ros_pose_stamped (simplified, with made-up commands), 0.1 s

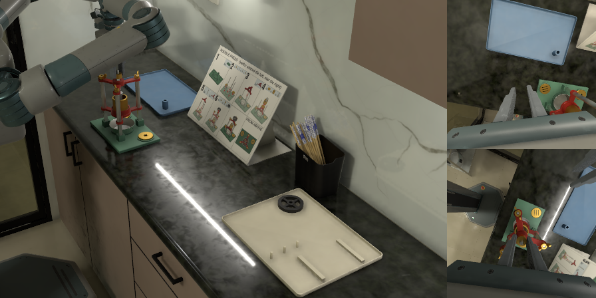R 503 56 245, 0 1 -100, 97 26 0, 27. L 580 280 197, 0 -1 -100, 34 -94 1, 31. Base. Camera -242 -1807 1140, 46 72 -52, 85 -53 1
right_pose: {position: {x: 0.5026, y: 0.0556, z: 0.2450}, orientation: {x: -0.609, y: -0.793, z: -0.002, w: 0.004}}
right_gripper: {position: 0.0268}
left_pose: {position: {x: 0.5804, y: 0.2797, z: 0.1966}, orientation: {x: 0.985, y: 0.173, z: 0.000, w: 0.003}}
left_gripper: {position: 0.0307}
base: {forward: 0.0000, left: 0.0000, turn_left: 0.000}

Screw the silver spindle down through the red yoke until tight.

right_pose: {position: {x: 0.5031, y: 0.0536, z: 0.2431}, orientation: {x: -0.846, y: -0.533, z: 0.002, w: 0.003}}
right_gripper: {position: 0.0000}
left_pose: {position: {x: 0.5806, y: 0.2796, z: 0.1966}, orientation: {x: 0.985, y: 0.173, z: 0.000, w: 0.002}}
